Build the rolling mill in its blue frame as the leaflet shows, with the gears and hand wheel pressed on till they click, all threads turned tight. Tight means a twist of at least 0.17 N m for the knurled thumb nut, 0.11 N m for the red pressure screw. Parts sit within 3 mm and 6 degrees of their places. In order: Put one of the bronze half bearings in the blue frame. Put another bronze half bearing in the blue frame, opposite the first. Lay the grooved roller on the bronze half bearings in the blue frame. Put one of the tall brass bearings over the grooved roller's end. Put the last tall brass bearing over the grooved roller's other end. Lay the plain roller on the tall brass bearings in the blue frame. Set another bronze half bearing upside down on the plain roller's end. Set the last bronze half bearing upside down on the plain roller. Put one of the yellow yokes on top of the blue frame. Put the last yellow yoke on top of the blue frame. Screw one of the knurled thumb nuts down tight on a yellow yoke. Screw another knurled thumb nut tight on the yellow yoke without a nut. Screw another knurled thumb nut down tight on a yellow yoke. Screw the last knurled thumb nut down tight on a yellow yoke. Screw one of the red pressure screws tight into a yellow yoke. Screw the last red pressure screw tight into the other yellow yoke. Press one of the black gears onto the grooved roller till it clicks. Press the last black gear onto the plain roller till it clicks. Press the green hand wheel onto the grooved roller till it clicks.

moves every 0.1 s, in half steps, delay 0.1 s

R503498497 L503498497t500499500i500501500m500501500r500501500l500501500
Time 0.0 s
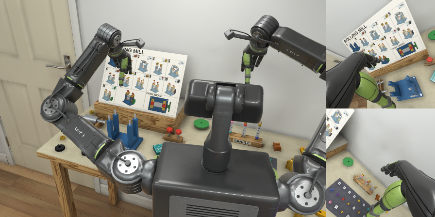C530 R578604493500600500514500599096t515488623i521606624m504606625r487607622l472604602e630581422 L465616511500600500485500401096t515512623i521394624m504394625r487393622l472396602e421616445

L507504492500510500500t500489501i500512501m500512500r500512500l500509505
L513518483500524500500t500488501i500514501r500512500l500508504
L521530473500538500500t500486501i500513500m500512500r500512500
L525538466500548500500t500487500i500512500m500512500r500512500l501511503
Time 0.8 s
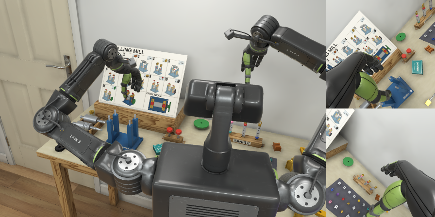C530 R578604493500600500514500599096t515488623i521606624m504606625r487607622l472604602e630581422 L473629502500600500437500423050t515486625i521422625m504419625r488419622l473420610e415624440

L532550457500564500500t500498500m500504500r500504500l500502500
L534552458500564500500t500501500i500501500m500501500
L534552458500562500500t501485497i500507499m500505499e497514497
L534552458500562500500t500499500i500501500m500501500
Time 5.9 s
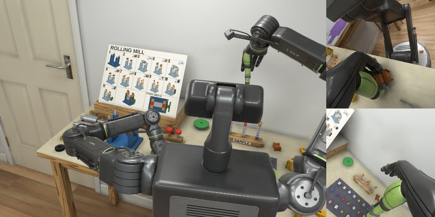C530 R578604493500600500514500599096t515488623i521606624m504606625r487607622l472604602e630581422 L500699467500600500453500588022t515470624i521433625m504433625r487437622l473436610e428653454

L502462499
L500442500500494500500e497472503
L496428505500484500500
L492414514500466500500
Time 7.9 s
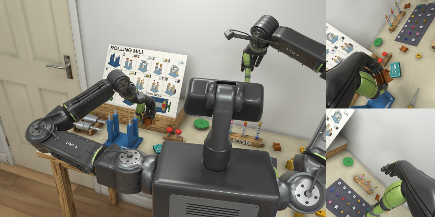C530 R577604493500600500514500599096t515488623i521606624m504606625r487607622l472604602e630580422 L486652490500600501429500430022t515469624i521433625m504433625r487437622l473436610e411632434

L486496525500436500500e509490513
L486496525499436502500e513486520
L487496523499436502500
L486496525500434500500
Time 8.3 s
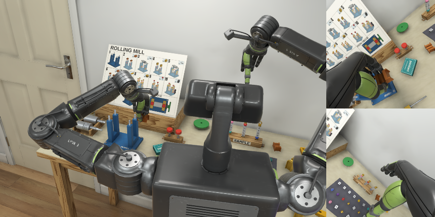C530 R577604493500600500514500599096t515488623i521606624m504606625r487607622l472604602e630581422 L482652496499600500470500405022t515469624i521433625m504433625r487437622l473436610e412630436

L486496525502434501500
L484498525502434501500
L484498525502436501500t500483494
L486496525500436500500
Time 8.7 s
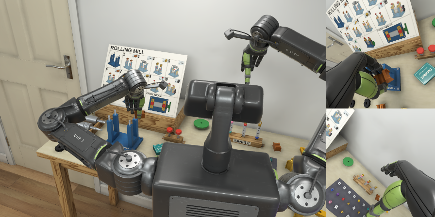C530 R577604493500600500514500599096t515488623i521606624m504606625r487607622l472604602e630581422 L478652502500600500518500402022t515469624i521433625m504433625r487437622l473436610e417628443

L486496525500436500500e538480541
L486498525499436502500e536466534
L484498525499436502500e536456527
L484496525502436501500e537452524
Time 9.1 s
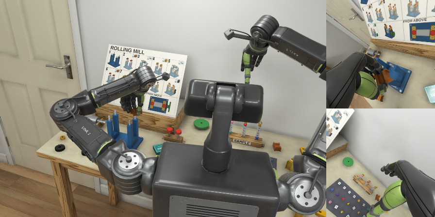C530 R577604493500600500514500599096t515488623i521606624m504606625r487607622l472604602e630580422 L475652508499600500561500421022t514469623i521433625m504433625r487437622l473436610e424624451

L485496523502436501500e539452522
L485496521502442501500e540456520
L489500517502452501500e535462515
L493516510500470500500e522476509
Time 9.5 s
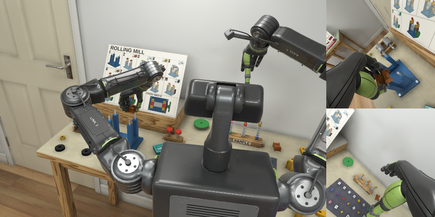C530 R578604493500600500514500599096t515488623i521606624m504606625r487607622l472604602e630580422 L472652513499600500589501455022t514469623i521433625m504433625r487437622l473436610e432614456

L497530503500484500500e511488503
L498532499e504496501
L501526496e502498501
L503514497
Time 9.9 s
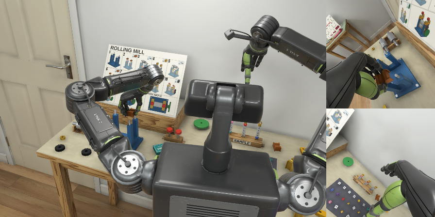C530 R578604493500600500514500599096t515488623i521606624m504606625r487607622l472604602e630581422 L471658514499600500594501465022t514469623i521433625m504433625r487437622l473436610e435611457

hold
Lt502483495i500512496m501508497
hold
L501496498
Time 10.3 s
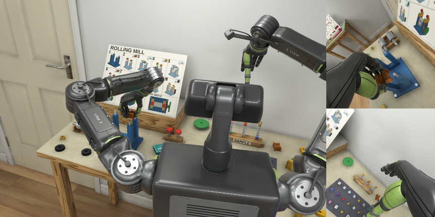C530 R578604493500600500514500599096t515488623i521606624m504606625r487607622l472604602e630580422 L471659514499600500594501465022t514470624i521434625m504433625r487437622l473436610e435611457

L501500498504498501500
L502504499506498502500e504490499
L502508499505498504500e506488500
L501506498t503481494m500507498e504490499
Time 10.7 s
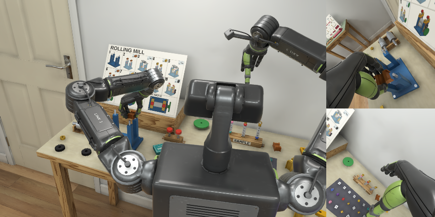C530 R577604493500600500514500599096t515488623i521606624m504606625r487607622l472604602e630580422 L471661514499600503594502466022t514470624i521434625m505433625r487437622l473436610e435610457

L501508498500500500500
L501506498
L501508496
L501506496
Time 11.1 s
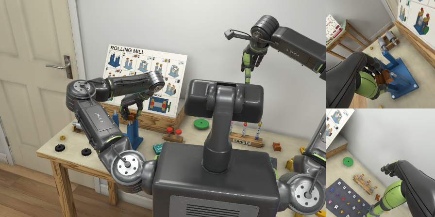C530 R578604493500600500514500599096t515488623i521606624m504606625r487607622l472604602e630580422 L471663515498600503594503466022t515470624i521434625m504433625r487437622l473436610e436610457

L501506498
L501506498
L501508498
L501508496
